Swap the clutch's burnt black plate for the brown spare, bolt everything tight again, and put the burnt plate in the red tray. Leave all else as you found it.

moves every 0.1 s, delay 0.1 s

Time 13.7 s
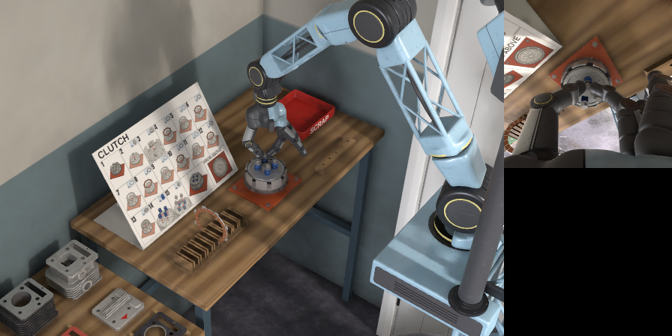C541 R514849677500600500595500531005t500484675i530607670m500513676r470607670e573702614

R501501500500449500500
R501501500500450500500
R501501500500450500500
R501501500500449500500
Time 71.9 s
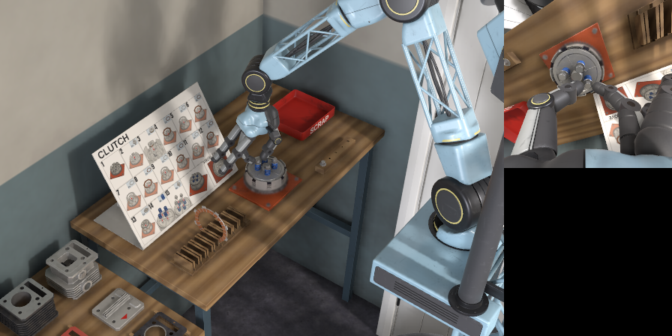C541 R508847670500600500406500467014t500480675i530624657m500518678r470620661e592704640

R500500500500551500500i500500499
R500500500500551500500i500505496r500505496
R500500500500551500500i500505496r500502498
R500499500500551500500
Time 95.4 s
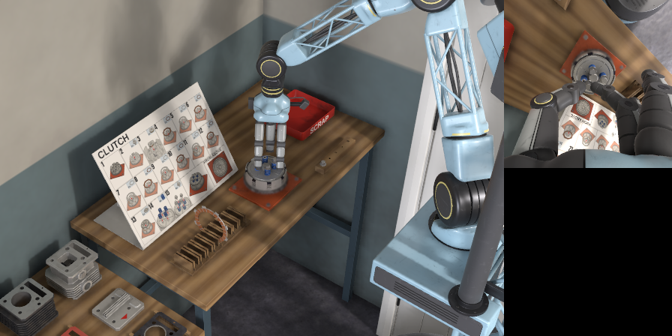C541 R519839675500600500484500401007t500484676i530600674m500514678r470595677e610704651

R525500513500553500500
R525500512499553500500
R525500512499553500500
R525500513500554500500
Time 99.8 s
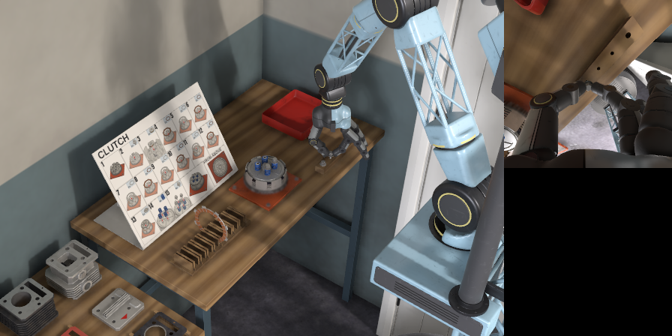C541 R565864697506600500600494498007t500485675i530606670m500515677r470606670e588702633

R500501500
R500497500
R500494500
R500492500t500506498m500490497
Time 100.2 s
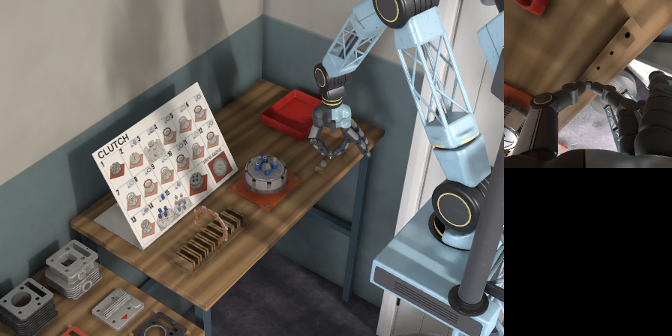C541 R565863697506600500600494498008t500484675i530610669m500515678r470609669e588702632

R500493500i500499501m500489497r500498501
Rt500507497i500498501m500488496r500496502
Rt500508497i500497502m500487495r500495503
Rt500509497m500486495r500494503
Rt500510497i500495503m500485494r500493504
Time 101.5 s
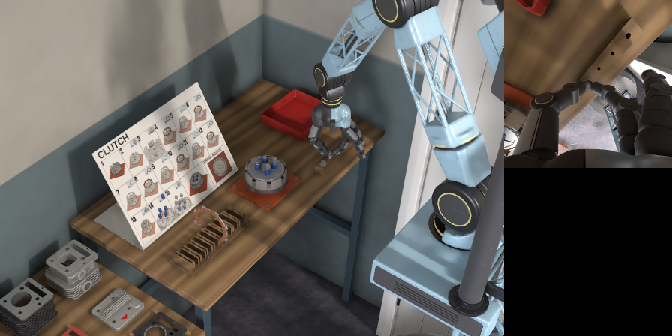C541 R564863697506600500600494498007t500484676i530600674m500514678r470595676e588702633

R500506500t500509496i500496502
hold
hold
Rt500507497i500499500m500488495
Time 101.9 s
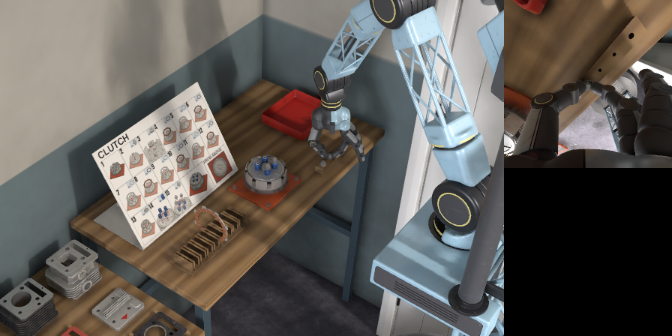C541 R564866697506600500600494498006t500484676i530596676m500514678r470594676e587703634

Rt500502499i500501499m500496498
Rt500499500m500501500
hold
R500499500t500499500i500501500
R500497500t500498500m500500499
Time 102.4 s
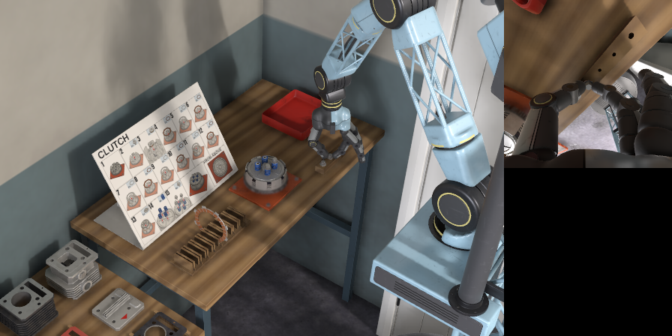C541 R564866697506600500600494498009t500484675i530596676m500517679r470594676e587703634

R500493500t500496500i500504498m500503499r500504498
R499489499t500496500
R496484497500502500500i500505498m500503500r500505498
R491480494500505500500i500514492m500501500r500515492
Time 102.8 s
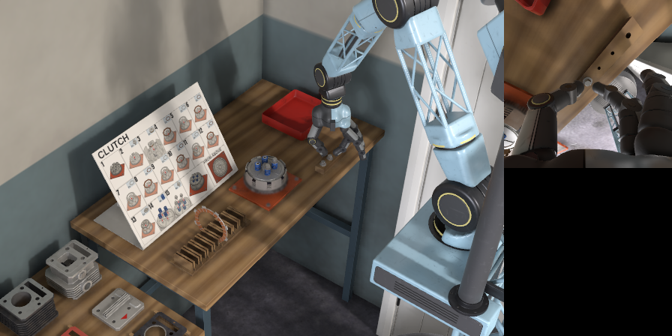C541 R564862697506600500600494498015t500480675i530599674m500519678r470597674e588702632

R485475490500509500500i500519488r500519489
R480472487500511501500
R476470484500513501500i500513490r500512491
R475470482500514501500i500508493r500510493
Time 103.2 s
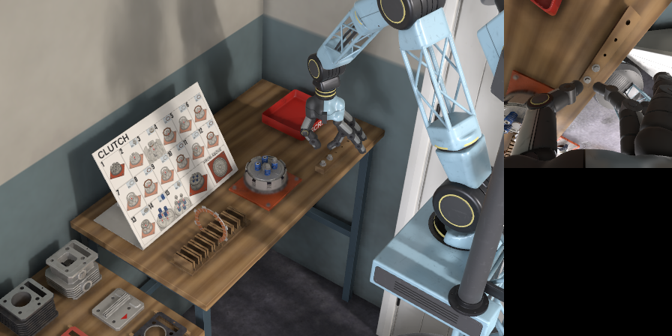C541 R557852692505600500599495485017t500479676i530617663m500519678r470615664e589698624

R470474480500515501500i500506495r500508494
R466479477500515501500r500505496e502494482
R460486473500515502500e497497484
R455492470500514502500i500501499r500501499
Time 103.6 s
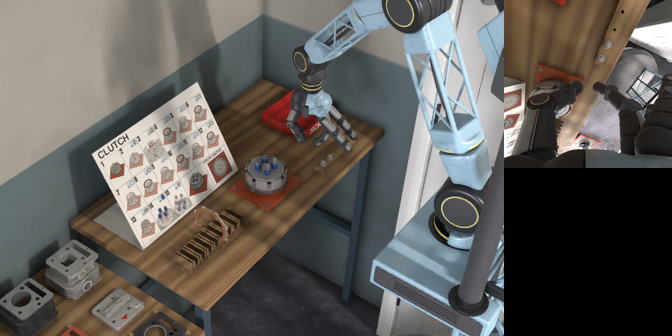C541 R545842684503600500593497464017t500479676i530624657m500519678r470624658e590694615

R451498467500514501500
R450501466500514501500
R455504470500513502500
R463505475500511502500
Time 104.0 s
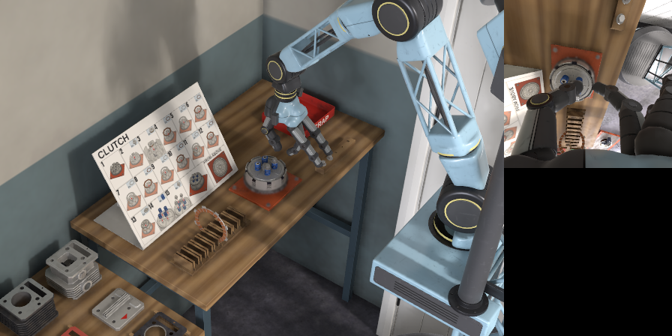C541 R525841671502600500584499446017t500479676i530625657m500519678r470625657e584695608

R475506484500508501500
R486506490500505501500e487505491
R495503496
hold
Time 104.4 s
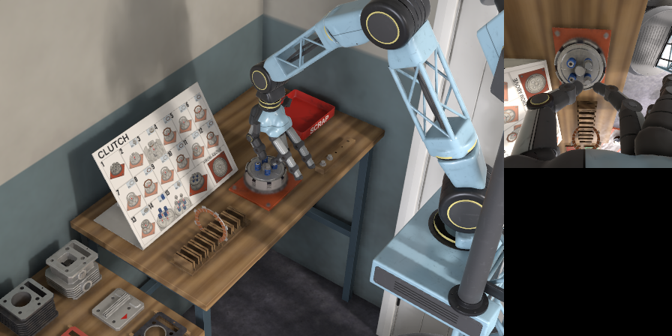C541 R516844665500600500578500438017t500479676i530625657m500519678r470625657e578697604

R500500500500500500500
hold
hold
R501503500
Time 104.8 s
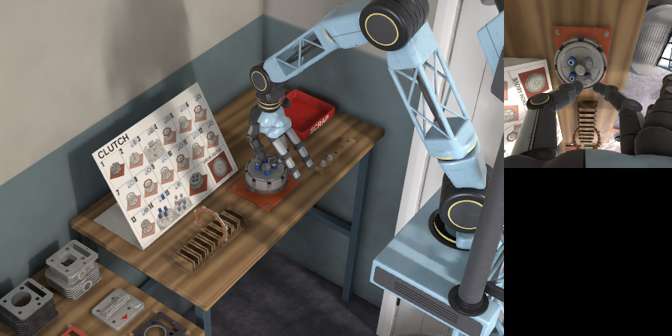C541 R515844664500600500578500437017t500479676i530625657m500519678r470625657e577697603

R501506501e494503497
R500510501500499500500e490505496
R500511500500498500500e489505497
R501510500e491504498
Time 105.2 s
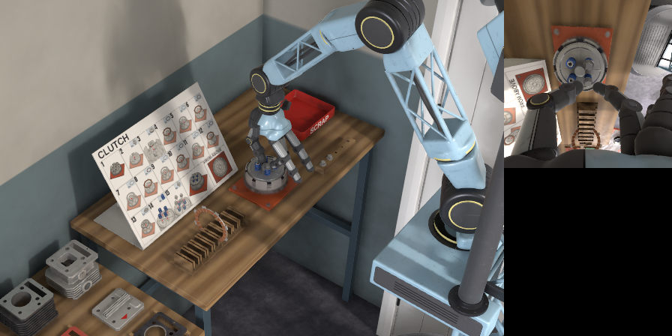C541 R515846665500600500579500438017t500479676i530625657m500519678r470625657e575699603

R501508500500499500500e492504497
Re495503498
hold
hold
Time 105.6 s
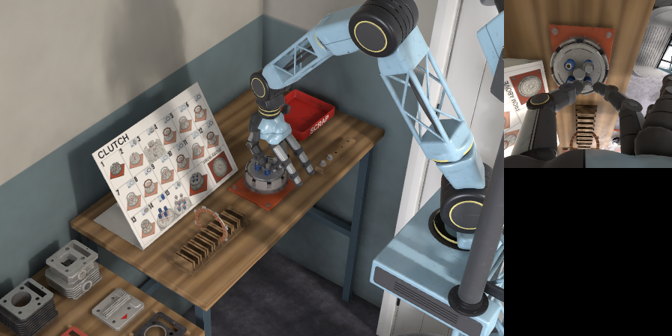C541 R516849665500600500579500439017t500479675i530625657m500519678r470625657e571700602

hold
hold
R499500500t500503500m500497500
Rt500504500m500496500e496501495
Rm500496500
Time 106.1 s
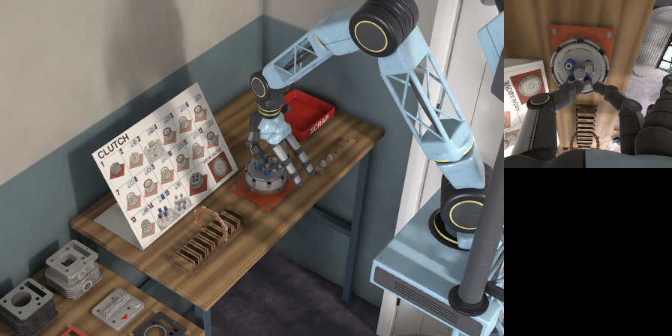C541 R515849665500600500579500439015t500480675i530625657m500518678r470625657e571700602

Rt500504500m500496500e495502493
Rt500504500m500501500
R500500500500496500500t500503499i500499501m500495498r500499501
R500501500500480500500t500509496i500495505m500484493r500494505
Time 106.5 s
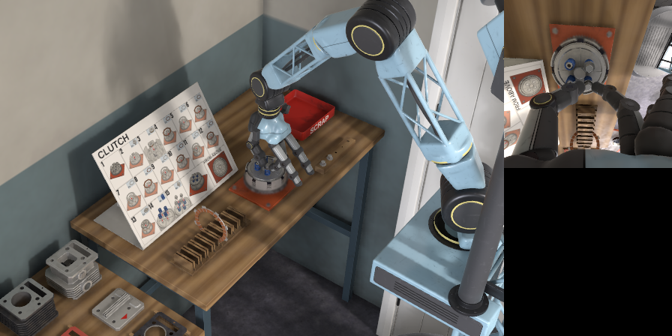C541 R515849665500600500580500439010t500483676i530625657m500517678r470625657e570701600

R501501500500462500500t500515493i500493506m500474488r500493506
R500500500500452501500t500517492i500493506m500473487r500493506
R500500500500450501500t500517492i500492506r500492506
R500500500500450500500i500492506m500476488r500492506
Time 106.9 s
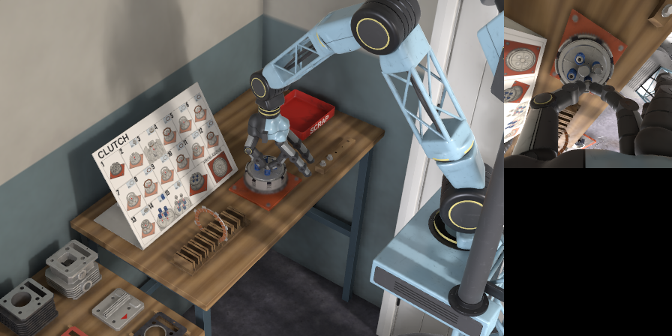C541 R515849665500600500599500487004t500484675i530618663m500512676r470618663e572700603

R500500500500450500500i500492506r500492506
R500500500500450500500i500492505r500492505
R500500500500450501500i500492505r500492505
R499500500500450501500i500492505r500492505
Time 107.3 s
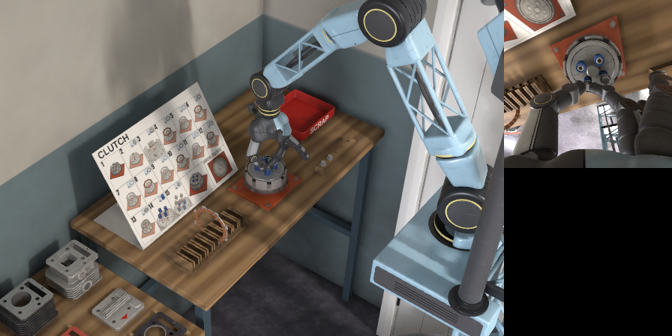C541 R515849665501600500583499555005t500484675i530609669m500512676r470608670e577699609

R499500500500450500500i500492505r500492504
R499500500500450500500
R499500500499449500500
R500500500499450500500i500499500r500496502
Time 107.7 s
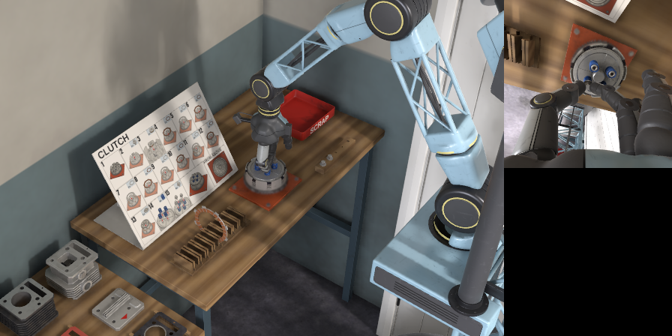C541 R515849665500600500527499596006t500484675i530600674m500513676r470599674e580698614

R499500500500450500500
R499500499500450501500
R500500500500450500500i500497501r500497501
R500500500500450500500
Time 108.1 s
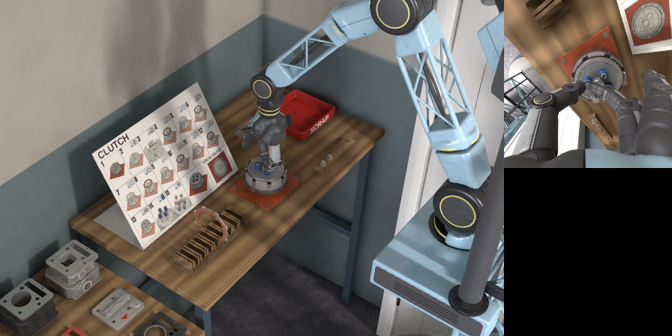C541 R515849665500600500458500591006t500484675i530600674m500513676r470596676e584698620

R500500499500450500500
R500500499499450500500i500497501e511502519
R500500499499450500500
R500500499500450500500
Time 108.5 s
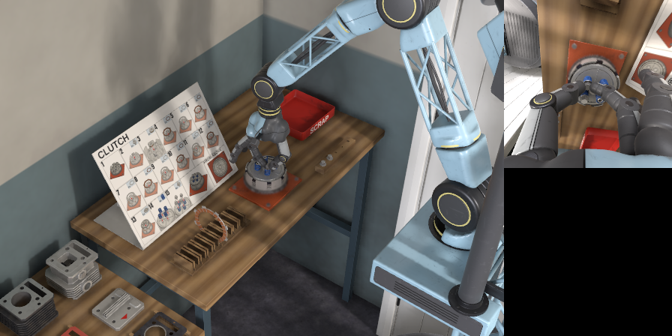C541 R515849665500600500409500541006t500484675i530596676m500513676r470594676e588699626

R500500499500450500500
R500500499500450499500
R500501499500450500500
R500501499500450500500
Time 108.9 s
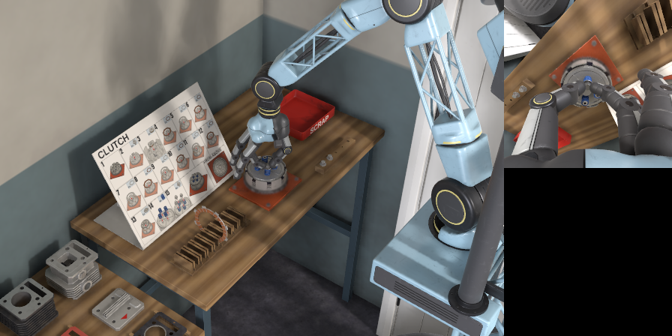C541 R515849665500600500404500471006t500484675i530595676m500513676r470594676e592700632

R500500499500449500500
R500501500500449499500
R500501500500448500500
R500501500500448500500
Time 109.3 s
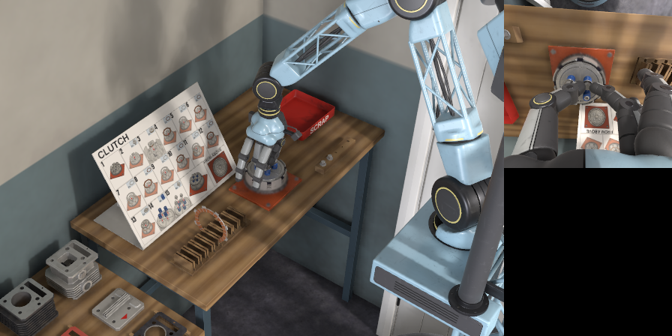C541 R515849664500600500447500415006t500483675i530595676m500512676r470594676e596701639

R500500500500448500500e514509523
R500500500500448500500
R500500500500449500500
R500500500500464500500
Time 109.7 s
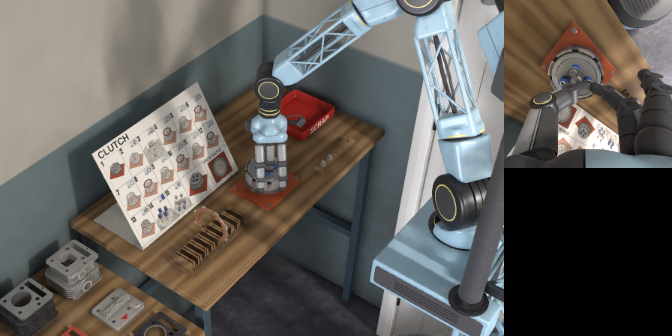C541 R515849664500600500518500402006t500484675i530595676m500513676r470594676e602705648

hold
hold
hold
R499499500t500511496m500484494
R499497500t500502499m500497499
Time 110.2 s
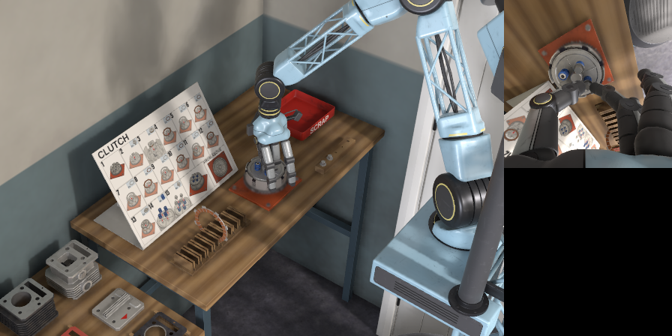C541 R515849664500600500540500408006t500484675i530595676m500513676r470594676e604707652

R500496500t500499500m500501500
R500495500500503500500
R500497500500520500500t500499500m500500499
R500499500500539500500t500499500
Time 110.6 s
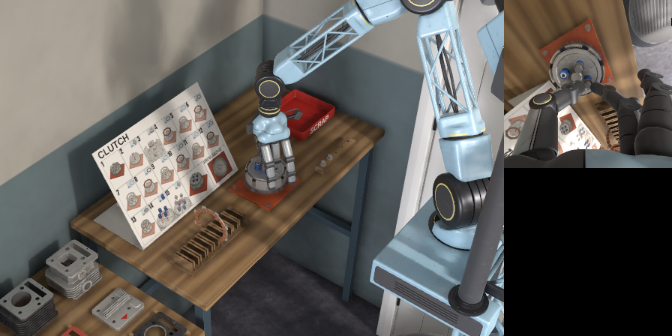C541 R515848664500600500538500408008t500483675i530595676m500514677r470594676e604706651

R500500500500549500500i500502499r500502499
R500500500500551500500t500499500
R500499500500551500500
R500500500500551500500
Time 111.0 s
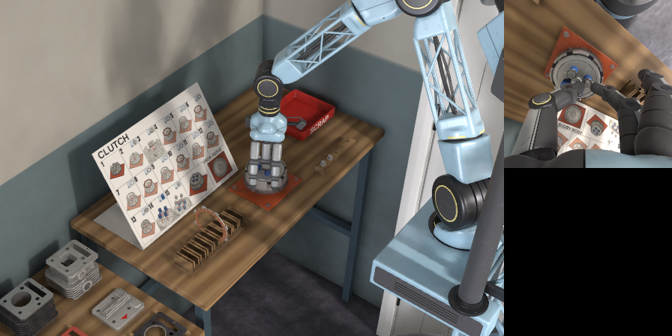C541 R515848664500600500478500402009t500482676i530596676m500514676r470595676e600703643

R500500500500551500500i500504498r500504498
R501500500500552500500t500499500i500514492m500502501r500515492
R500499500500552500500i500517490m500503501r500517491
R500499500500551500500i500516490r500516490
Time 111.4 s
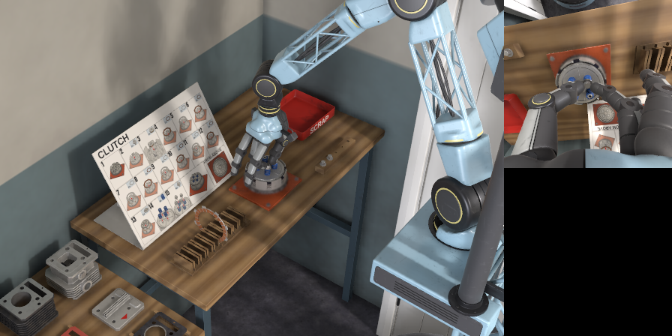C541 R515848665500600500419500442010t500481676i530600673m500514676r470600674e595700635

R500500500500551500500t500499500i500512492m500502501r500515490
R500500500500551500500i500509493r500512491
R500499500500550500500i500508494m500501501r500509493
R500499500500549500500i500506495r500504496
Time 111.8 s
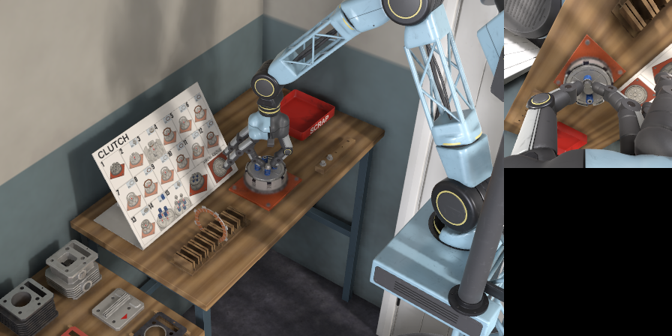C541 R515847665500600500401500511014t500480676i530617662m500517678r470620661e591698628

R501500500500549500500
R501500500500549500500i500503498r500503498e493499490
R500500500500549500500
R500500500500549500500
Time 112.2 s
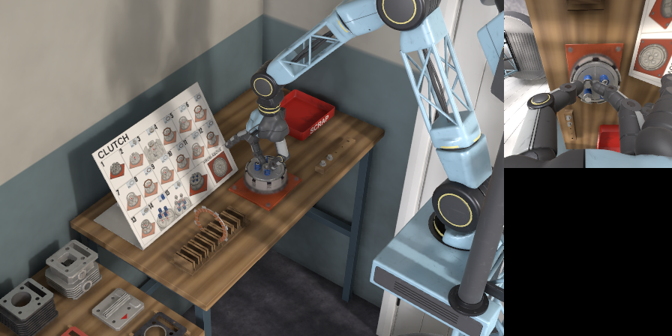C541 R515847665500600500431500572014t500480676i530624657m500518678r470620661e588698623

R500500499500549500500r500502498
R500500500500549500500
R500500501500549500500
R500500500500549500500
